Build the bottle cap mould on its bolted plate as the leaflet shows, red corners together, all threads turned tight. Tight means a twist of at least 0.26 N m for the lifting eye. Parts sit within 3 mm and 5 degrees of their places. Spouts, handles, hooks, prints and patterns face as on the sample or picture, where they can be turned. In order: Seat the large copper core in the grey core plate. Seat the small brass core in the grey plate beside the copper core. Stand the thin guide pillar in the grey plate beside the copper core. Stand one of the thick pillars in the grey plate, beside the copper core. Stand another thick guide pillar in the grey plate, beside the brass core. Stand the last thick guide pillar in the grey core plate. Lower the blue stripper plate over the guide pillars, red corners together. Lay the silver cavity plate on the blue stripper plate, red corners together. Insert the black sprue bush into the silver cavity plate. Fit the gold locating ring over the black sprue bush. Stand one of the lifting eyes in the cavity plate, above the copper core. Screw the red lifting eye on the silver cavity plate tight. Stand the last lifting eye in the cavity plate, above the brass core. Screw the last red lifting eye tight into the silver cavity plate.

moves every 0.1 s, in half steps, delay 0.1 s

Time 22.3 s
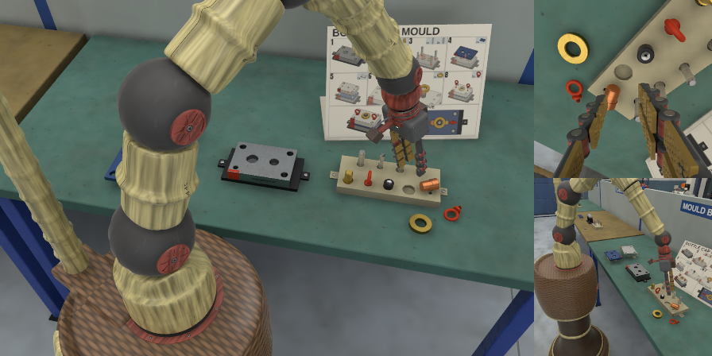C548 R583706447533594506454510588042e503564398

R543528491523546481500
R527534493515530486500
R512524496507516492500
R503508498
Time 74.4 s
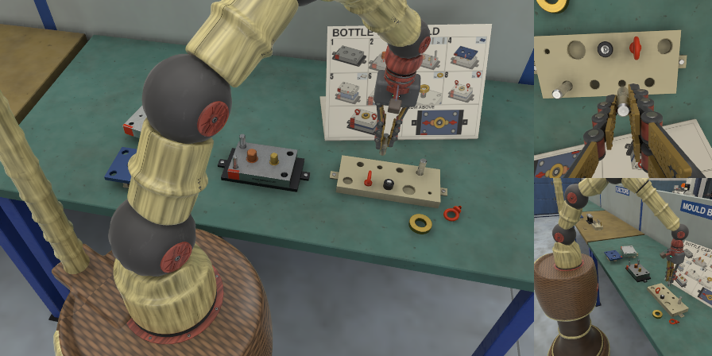C548 R566702465501600500402501522014e505568408

R393502517
R393502517
R393502517
R393500517
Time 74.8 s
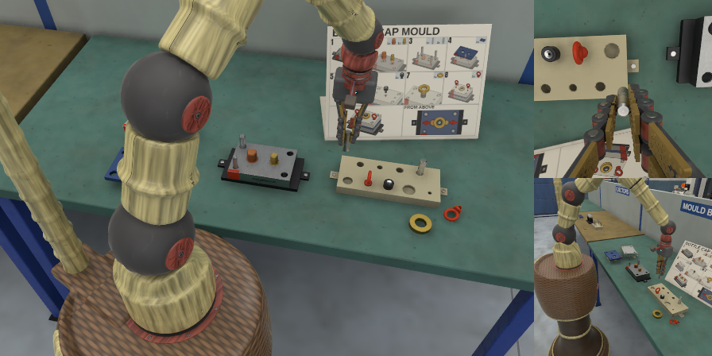C548 R544703470501600500402501522014e494563409

R394504514
R396504515
R404510514
R431518511
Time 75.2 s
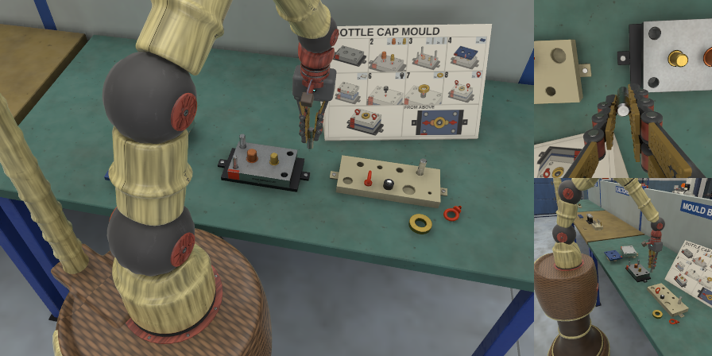C548 R525704473501600500402501522014e484560410

R462526503
R487518500
Re507504520
hold
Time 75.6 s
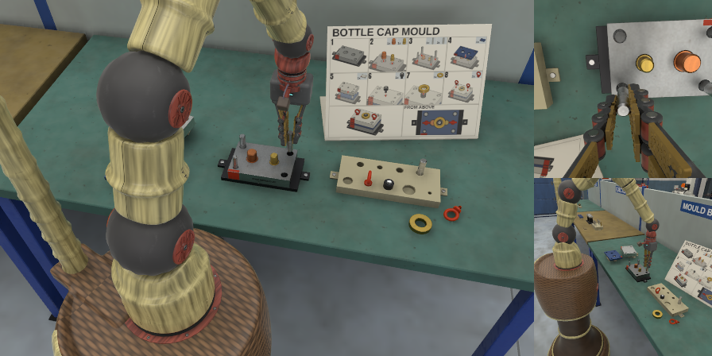C548 R512709476500600500402500522014e480561413

hold
R500504497
R502512496
R502518496499500498500
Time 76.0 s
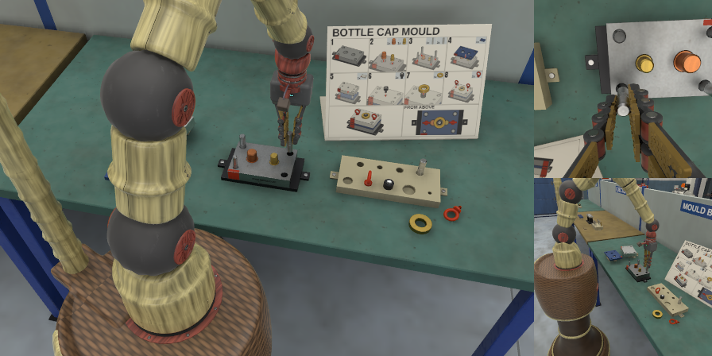C548 R512709476500600500402500522014e481561414

R502518496
R499520496
R498526494
R498530494
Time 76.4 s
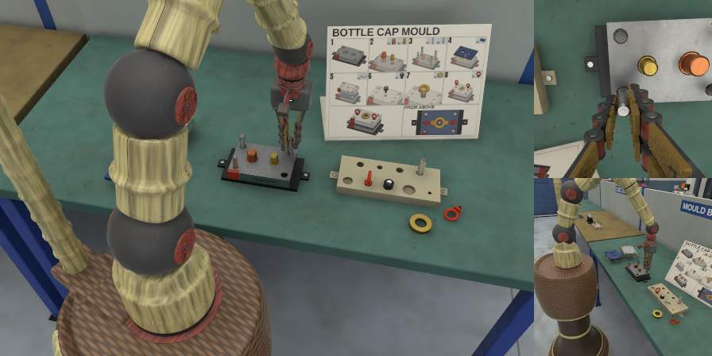C548 R512714475501600499402501522014e482563416

R498532494
R498532494
R498536494
R498538494
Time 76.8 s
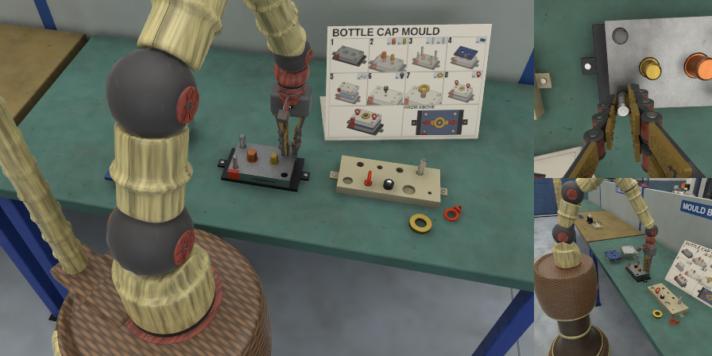C548 R512717475501600500402501522014e483565418

R498536494
R499520496
R499504498
R499502498
